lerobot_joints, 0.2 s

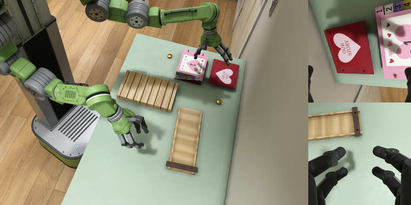R joints -5 -12 75 60 43 -109 114, 621 -113 217, 53 18 -83, 32 -95 0, 40, tips 19 -28 146, 18 28 147, -18 28 146, -18 -28 147. L joints 31 22 47 36 46 -109 11, 630 470 130, 34 -2 -94, -94 -10 -34, 126, tips 19 83 142, 18 -83 141, -18 -83 141, -18 83 141. Torso joints 691. Base. Camera 884 -482 1219, -26 45 -85, 81 58 6
{"right_j1.pos": -5.4, "right_j2.pos": -11.8, "right_j3.pos": 75.1, "right_j4.pos": 60.0, "right_j5.pos": 42.8, "right_j6.pos": -109.5, "right_j7.pos": 114.2, "right_grip.pos": 32, "right_thumb_x.pos": 18.6, "right_thumb_y.pos": -28.2, "right_thumb_z.pos": 146.5, "right_index_x.pos": 18.4, "right_index_y.pos": 27.9, "right_index_z.pos": 146.5, "right_middle_x.pos": -18.4, "right_middle_y.pos": 28.0, "right_middle_z.pos": 146.3, "right_ring_x.pos": -18.4, "right_ring_y.pos": -28.0, "right_ring_z.pos": 146.6, "left_j1.pos": 30.9, "left_j2.pos": 22.3, "left_j3.pos": 47.5, "left_j4.pos": 36.4, "left_j5.pos": 45.9, "left_j6.pos": -108.5, "left_j7.pos": 10.7, "left_grip.pos": 100, "left_thumb_x.pos": 18.5, "left_thumb_y.pos": 83.2, "left_thumb_z.pos": 141.7, "left_index_x.pos": 18.4, "left_index_y.pos": -83.3, "left_index_z.pos": 141.5, "left_middle_x.pos": -18.4, "left_middle_y.pos": -83.5, "left_middle_z.pos": 141.3, "left_ring_x.pos": -18.4, "left_ring_y.pos": 83.2, "left_ring_z.pos": 141.5, "t1.pos": 691.0, "forward.pos": 0.0, "left.pos": 0.0, "turn_left.pos": 0.0}

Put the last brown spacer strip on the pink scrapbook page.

{"right_j1.pos": -5.4, "right_j2.pos": -11.7, "right_j3.pos": 75.1, "right_j4.pos": 60.0, "right_j5.pos": 42.8, "right_j6.pos": -109.5, "right_j7.pos": 114.2, "right_grip.pos": 32, "right_thumb_x.pos": 18.6, "right_thumb_y.pos": -28.2, "right_thumb_z.pos": 146.5, "right_index_x.pos": 18.4, "right_index_y.pos": 28.0, "right_index_z.pos": 146.5, "right_middle_x.pos": -18.4, "right_middle_y.pos": 28.6, "right_middle_z.pos": 147.2, "right_ring_x.pos": -18.4, "right_ring_y.pos": -28.6, "right_ring_z.pos": 146.7, "left_j1.pos": 30.6, "left_j2.pos": 22.1, "left_j3.pos": 49.7, "left_j4.pos": 34.0, "left_j5.pos": 45.5, "left_j6.pos": -104.9, "left_j7.pos": 29.2, "left_grip.pos": 100, "left_thumb_x.pos": 18.5, "left_thumb_y.pos": 83.2, "left_thumb_z.pos": 141.7, "left_index_x.pos": 18.4, "left_index_y.pos": -83.2, "left_index_z.pos": 141.5, "left_middle_x.pos": -18.4, "left_middle_y.pos": -83.4, "left_middle_z.pos": 141.4, "left_ring_x.pos": -18.4, "left_ring_y.pos": 83.1, "left_ring_z.pos": 141.6, "t1.pos": 691.0, "forward.pos": 0.2, "left.pos": -0.1, "turn_left.pos": 0.0}
